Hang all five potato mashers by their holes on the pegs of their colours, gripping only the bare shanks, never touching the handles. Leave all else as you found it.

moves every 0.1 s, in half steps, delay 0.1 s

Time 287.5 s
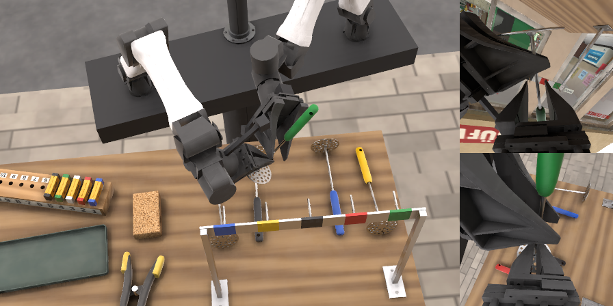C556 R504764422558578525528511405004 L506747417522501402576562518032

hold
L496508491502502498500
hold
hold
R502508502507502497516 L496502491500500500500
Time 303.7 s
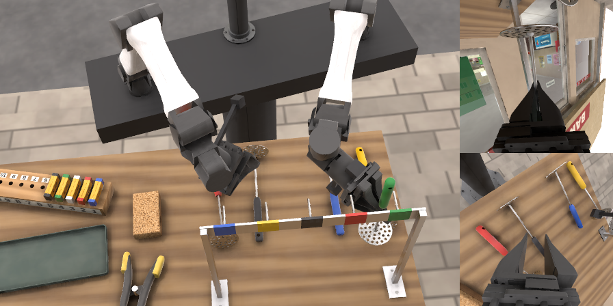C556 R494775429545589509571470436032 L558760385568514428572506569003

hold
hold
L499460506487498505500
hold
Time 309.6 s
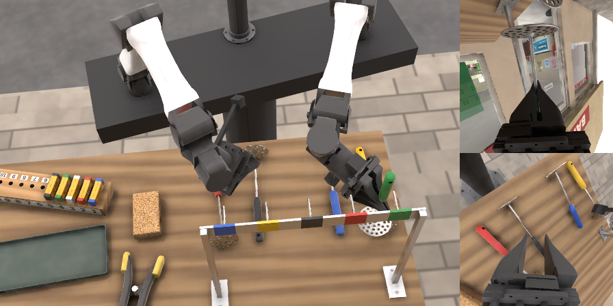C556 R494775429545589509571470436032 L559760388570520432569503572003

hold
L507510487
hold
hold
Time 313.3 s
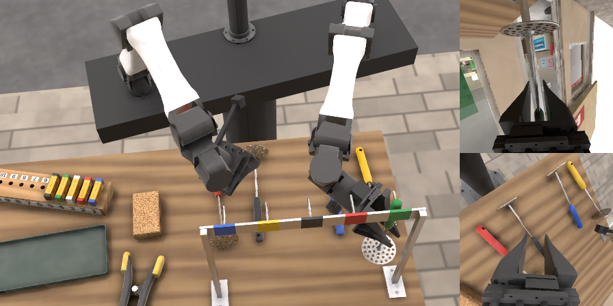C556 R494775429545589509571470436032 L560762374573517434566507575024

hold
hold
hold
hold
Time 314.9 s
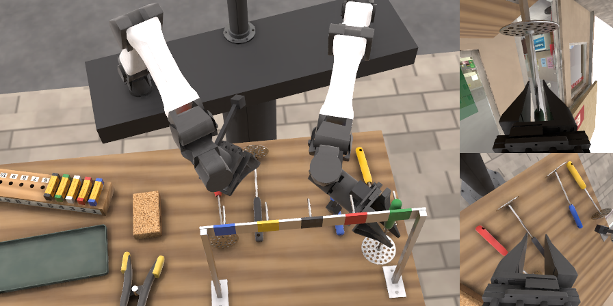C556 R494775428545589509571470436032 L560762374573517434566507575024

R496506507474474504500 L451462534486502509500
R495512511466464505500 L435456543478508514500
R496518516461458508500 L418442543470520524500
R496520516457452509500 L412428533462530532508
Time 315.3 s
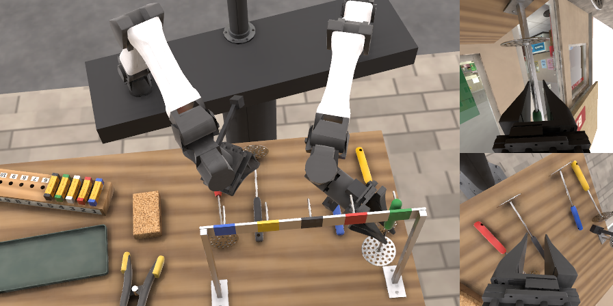C556 R494776429543590507576468444032 L556765378573519434566505575024

R497520512455450508500 L432428528458538542500
R498520510453450508500 L458438523459544546500
R496522509453450508500 L472450522460546548500
R495522511455450508500 L483460523464548549500
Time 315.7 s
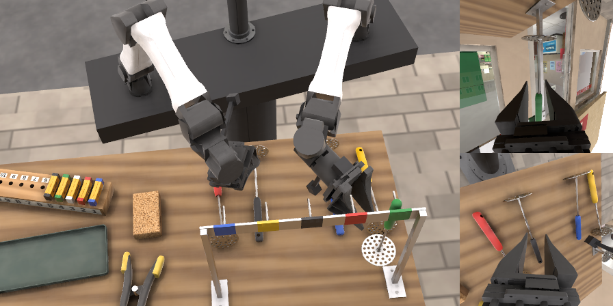C556 R494780432539592502586464464032 L548760384561520423574521564032

R497520512457452507500 L491460523466548550500
R500518510462456506500 L494456525467550548500
R500512510468464505500 L497444532467552546500
R500506510 L497432540466552542500
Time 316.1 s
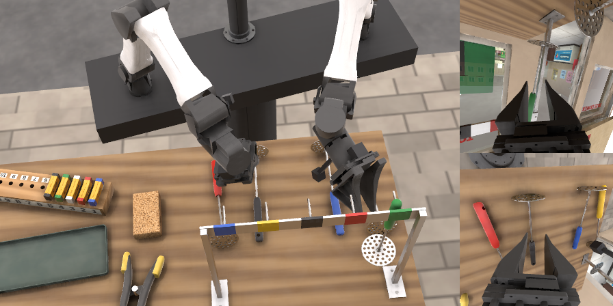C556 R494784435536593496592463486032 L549761389543523413579539548032

R499500506481482502500 L503420550466552531500
L508412555468548522500
L512416554
L514428546476528507500
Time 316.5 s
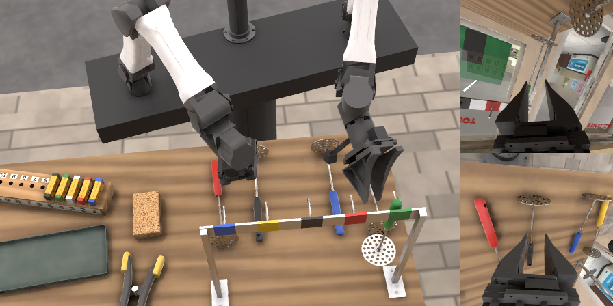C556 R494785436535593493593464495032 L553757396524519405580552531032

L507442532
L501460521
hold
hold
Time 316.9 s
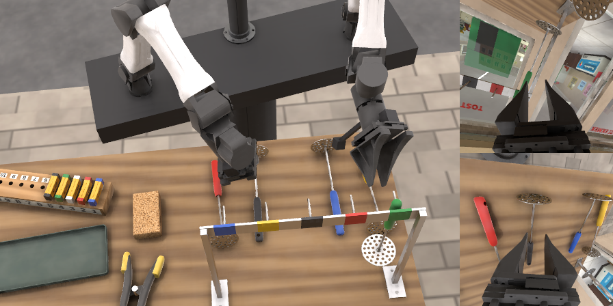C556 R494785435535593492593464496032 L554751400516513402581556521032

R504514501498500502500
R506538501500502502500
R510558500502504502500
R514578503
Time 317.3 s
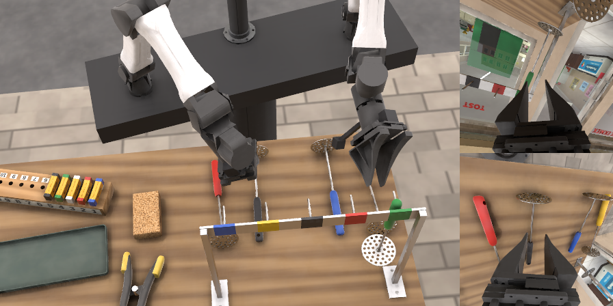C556 R494786435536593492593464496032 L554751400514513402581556519032

R513592507
R512598511
R511588515503502505500
R511574513
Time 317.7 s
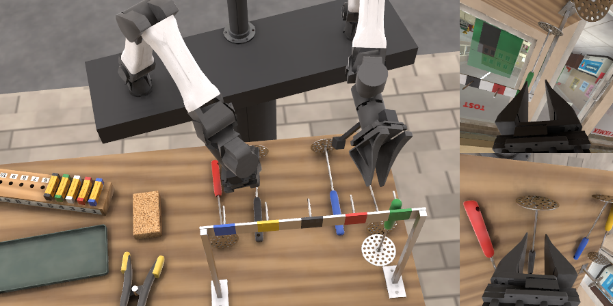C556 R495795436535594493594465495032 L554751400514513402581556519032

R512558511502502502500
R508546508502502502500
hold
R500528508
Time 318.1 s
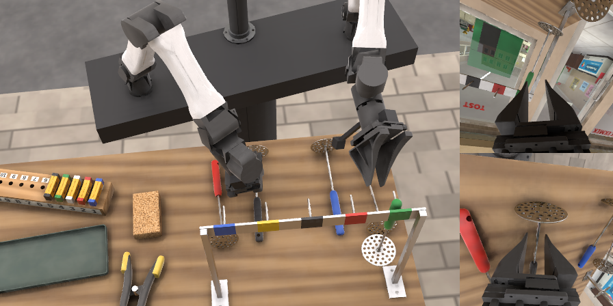C556 R496801437534594494594465495032 L554751400514513402581556519032

hold
hold
R498520510
R498520510503500505468
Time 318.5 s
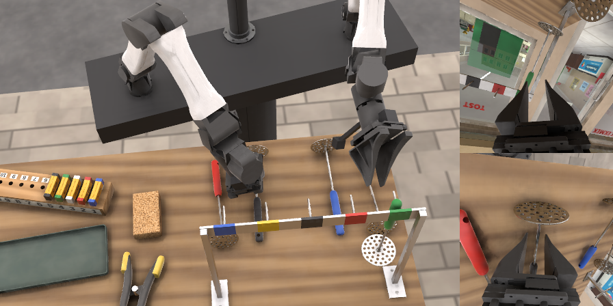C556 R497802437535594493593465495032 L554751400514513402581556519032

hold
hold
hold
hold
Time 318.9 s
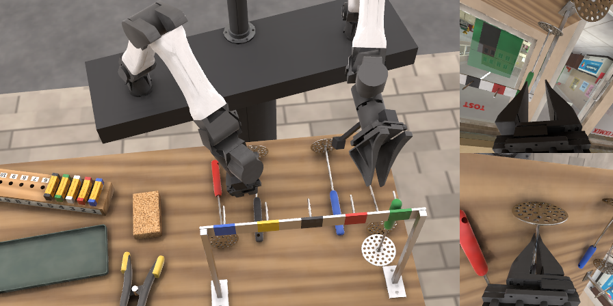C556 R497802437535593493593465495004 L554751400514513402581556519032

hold
R497486497500500502500 L494474507491508504500
R497456485495500497500 L486470509488518509500
R503434476486502497500 L478464514485530513500
R511418468478504499500 L475460519482540516500
R523410452462506497500 L472456524481550520500
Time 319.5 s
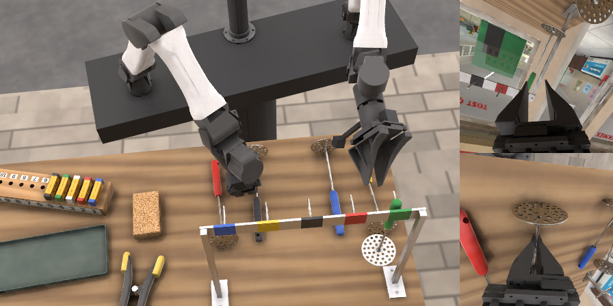C556 R496801437534594493594465494004 L553751401509512401581557514032

R534408432446508494500 L469456528479556522500
R543414419434510493500 L469476530483560523500
R546420416428510492500 L468496532489560522500
R544426414426510493500 L470504532491556521500
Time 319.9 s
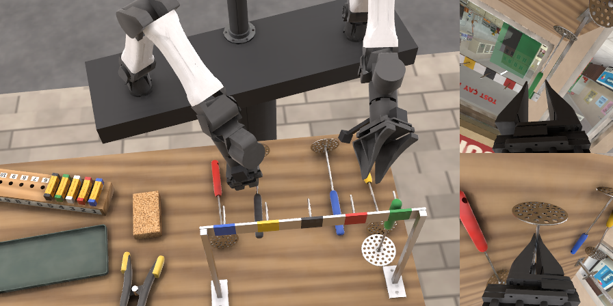C556 R499792432534591478594465499004 L552749403490507401577563497032

R537428416423510495500 L475508529494550519500
R533428417423510497500 L483514523496540516500
R534424415421510496500 L492520517
R534418415419510496500
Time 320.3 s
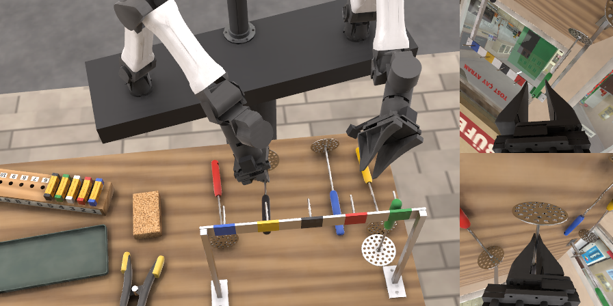C556 R503786423533582453593465506004 L550748406471502404571568480032

R534414413419510496500 L496516509501512506500
R534428415420510498500
R533442419424510501500
R532440423424512501500
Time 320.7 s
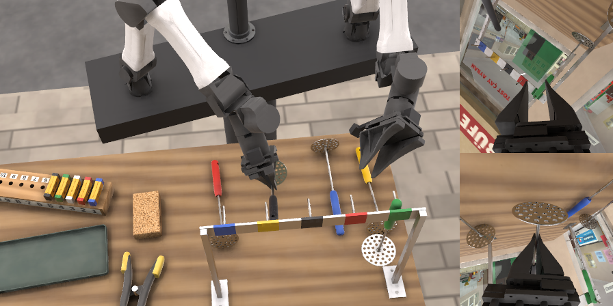C556 R507781415531565431594469513004 L550748407466501406568569476032

R531440427424512499500
R532442429426512500500
R532440433426512500500
R534424432425512495500
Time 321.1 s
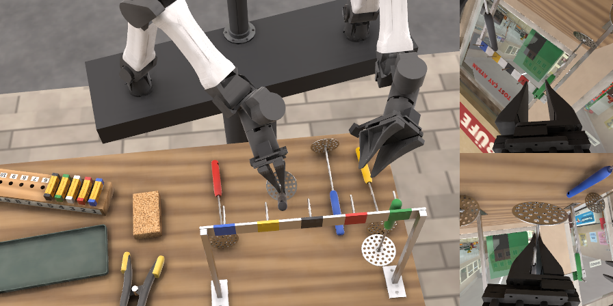C556 R511775407529543415595473518004 L550748407465500406568569475032

R540406431424512491500
R539402435422512491500
R535406438424512491500
R522418437428514494500
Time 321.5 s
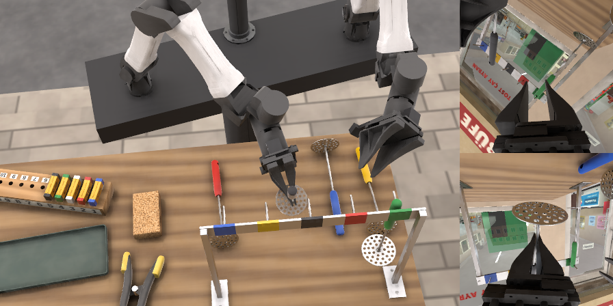C556 R515769400526519405595479522004 L550748407465500406568569475032

R513430435435514496500
R512444439448508496500
R514460448461502499500
R514482456477498503500
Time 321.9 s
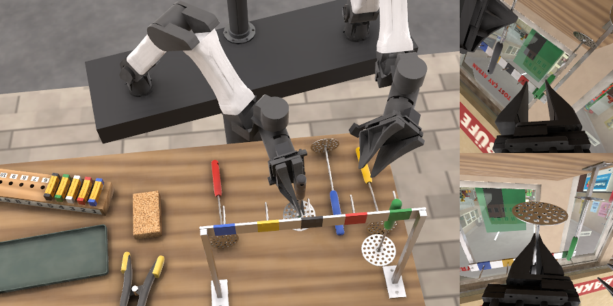C556 R517766393523498403596486523004 L550748407465500406568569475032

R509500459488496506500
R506504464495498505500
R507504471
R507500477
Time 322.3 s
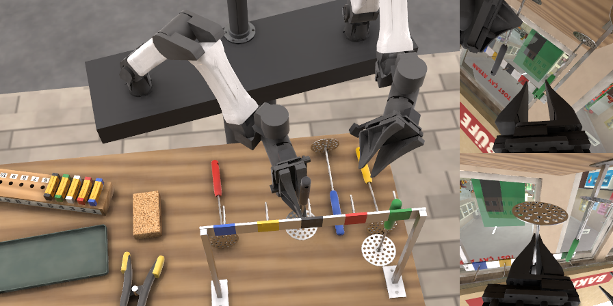C556 R518766389523494403597489524004 L550748407465500406568569475032

hold
hold
hold
R503500486500498500500
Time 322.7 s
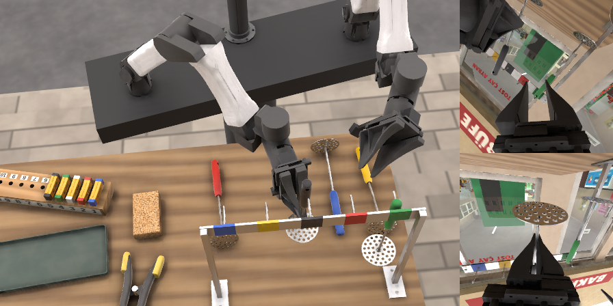C556 R518766388523493403596489524004 L550748407465500406568569475032

R504502482500500500500
R503502476
R502502472
R503502468500502500500
R504502466
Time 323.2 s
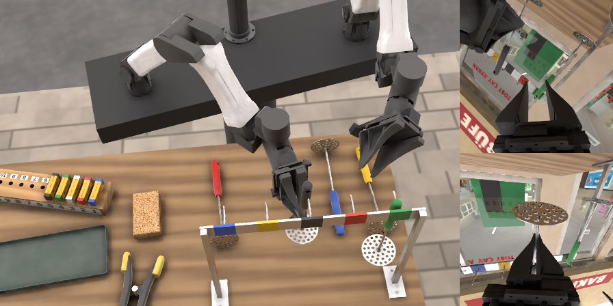C556 R518766387523494403597489524004 L550748407465500406568569475032

R506504466500502500500
R506504464
R505504460500502500500
R505504458
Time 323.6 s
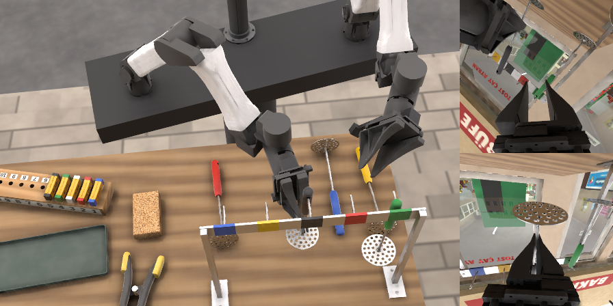C556 R518767384522494403597490523004 L550748407465500406568569475032

R503504460498502500500
R502502464498502500500
hold
R504502480
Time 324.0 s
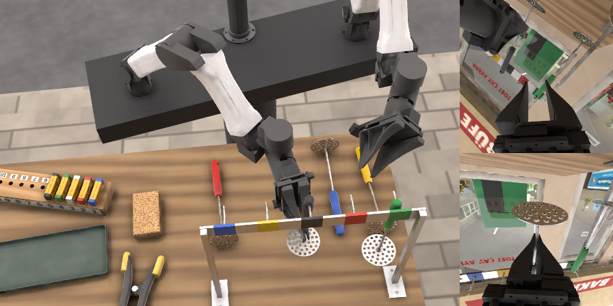C556 R518767380521494402597490522004 L550748407465500406568569475032

hold
hold
R506488483493498496500
R505480477487498495500
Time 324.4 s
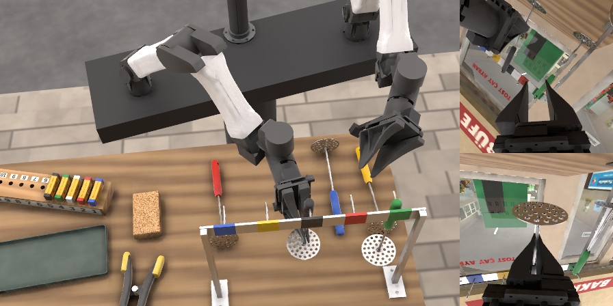C556 R518767379521494402597490521004 L550748407465500406568569475032

R506480466485498495500
R503480458481498494500
R502480455
R501482461485500495500
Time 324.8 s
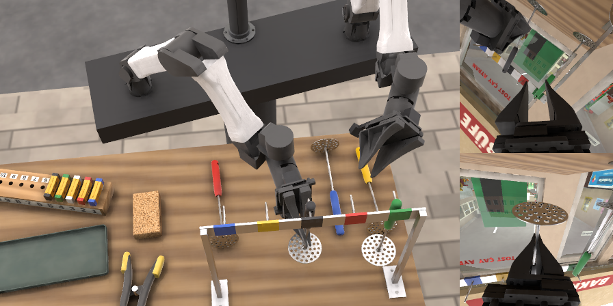C556 R519767376521491403597490522004 L550748407465500406568569475032

R501488469488500497500
R503494478490500498520
R504496484492500498500
hold
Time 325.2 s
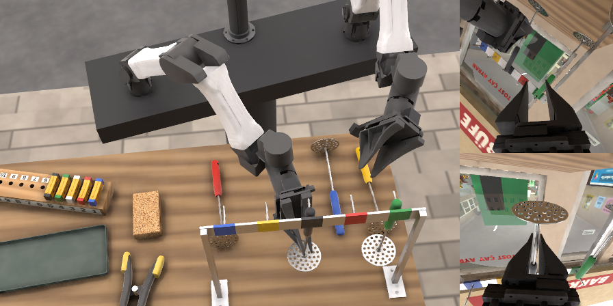C556 R518767373521489403597490522023 L550748407465500406568569475032

R503504488496500501500
hold
hold
hold
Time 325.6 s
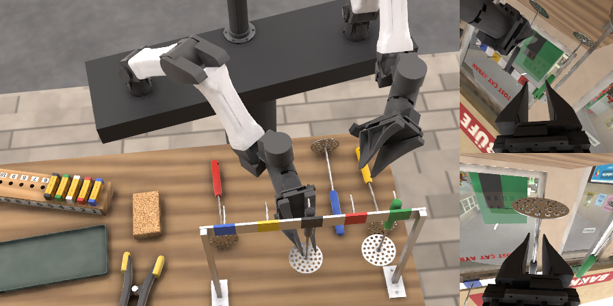C556 R519767373521487403597490522024 L550748407465500406568569475032

hold
hold
hold
R499482512495500497500 L499494514494510499500
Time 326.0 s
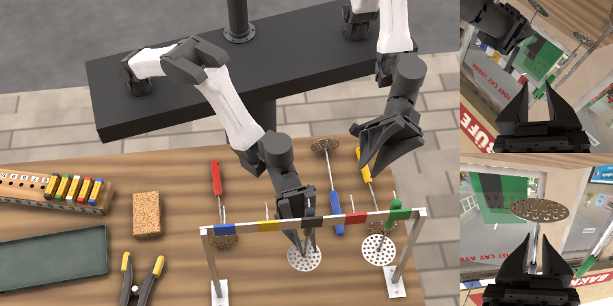C556 R519767373521487403597490522024 L550748407465500406568569475032

R498466536495502493500 L500470529486518497500
R496472561502502490500 L504460544482528496500
R491488584512502491500 L514454556480534498500
R496500598527500492500 L522448565478538497500
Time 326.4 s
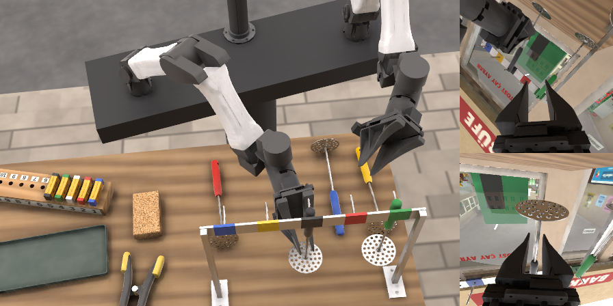C556 R518768376520489403597491521024 L550748408461499408567569471032

R506506602539498492508 L528444566477538495500
R510518603551498493500 L526450557
R512532603561498495500 L522460546
R520532603565494494500 L510472535
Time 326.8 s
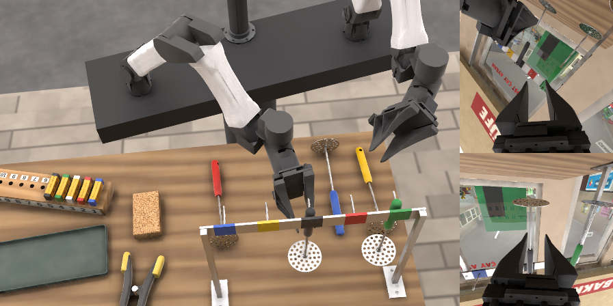C556 R520767388523500403596485522032 L556743414450494413564565459032

R531528606567490493500
R533530610569490493500 L498484520494508501500
R532530612569490493500
R532524612569490493500
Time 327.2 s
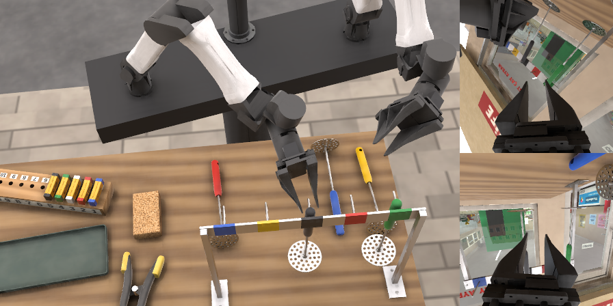C556 R524770400527523407595477521032 L557742416446493416562564454032

R533514610568490491500
R532510612568492489500
R530510613568492491500
R530528613571494494500
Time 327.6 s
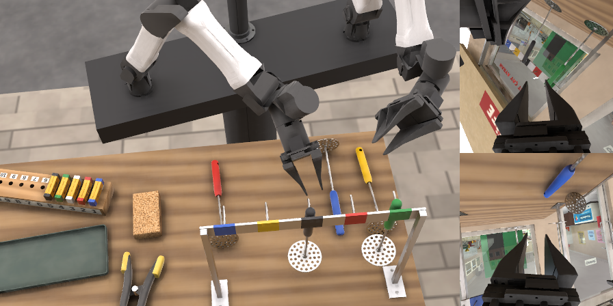C556 R528774412531546417593469518032 L557742417445492417561564454032

R527548615572494498500
R526550619574496498500
R526548621576496499500
R527550623576494499500
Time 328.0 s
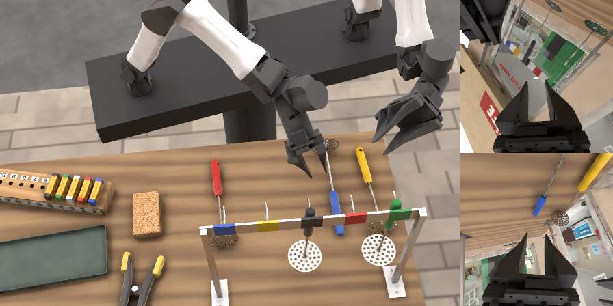C556 R532776424536565432592462512032 L557742417445492417561564454032

R528550621576494501500
R525546616570494499500
R526538604564494500500
R524530585549494499500
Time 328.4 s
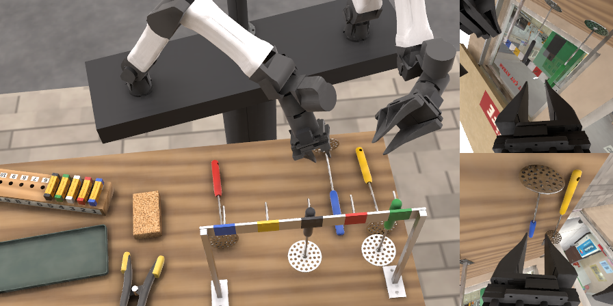C556 R536781436539580453591459504032 L557742417445492417561564454032

R520522564537496498500
R517518545
hold
hold
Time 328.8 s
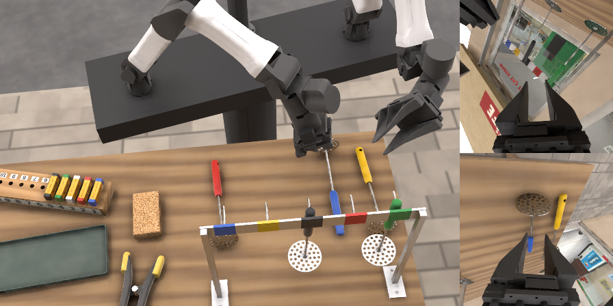C556 R538783444540586467591458500032 L557742417445492417561564454032

hold
R512522509504500499500
R513540507
R517558506502500498500
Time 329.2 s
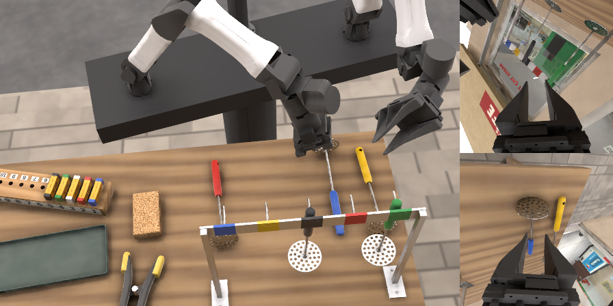C556 R538783445540586469590457499032 L557742417445492417561564454032

R520576504501502496500
R517592506500502498500
R510600509500502502500
R510596510501502504500
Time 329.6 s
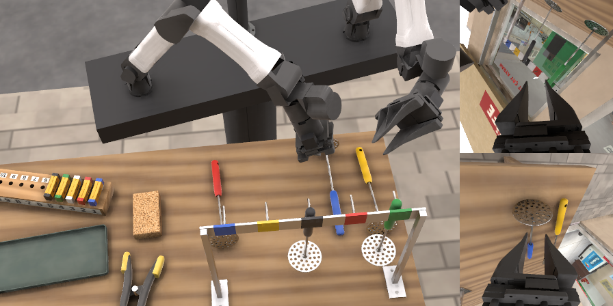C556 R539789444541586468590456499032 L557742417445492417561564454032

R512582511
R515560507
R517542506498502500500
hold
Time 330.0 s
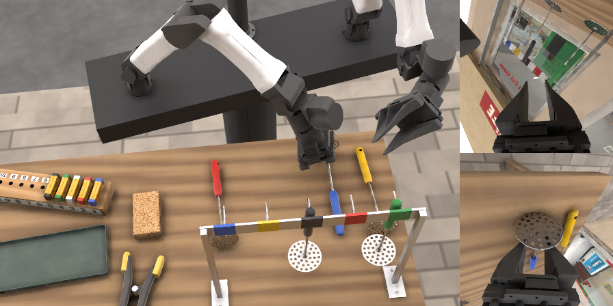C556 R541798445540586469591458498032 L557742417445492417561564454032

hold
hold
hold
hold
R501520504502502502468
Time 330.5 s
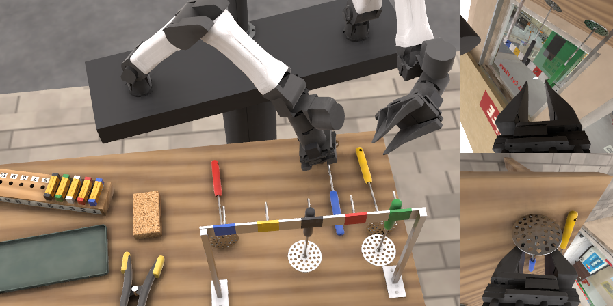C556 R542799445541586468590457499032 L557742417445492417561564454032

hold
hold
hold
hold
